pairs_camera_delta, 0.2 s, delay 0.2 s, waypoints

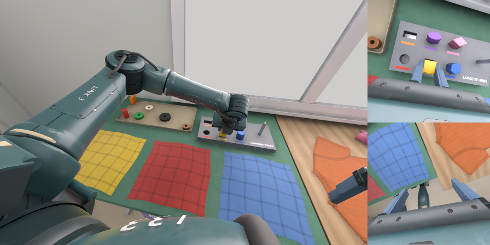R 357 162 253, 0 75 66, 91 27 -31, 110. L 170 28 581, 11 33 94, 97 15 -17, 25. Base. Head 24 41. Camera 1254, 0 -75 -66

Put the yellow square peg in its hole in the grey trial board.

R: position x=+0 y=+0 z=+0 | L: position x=+2 y=-3 z=+6 rotation rx=+0.1 ry=+0.1 rz=-0.1 grip=-25 | base forward=+0 left=+0 turn_left=+0.0
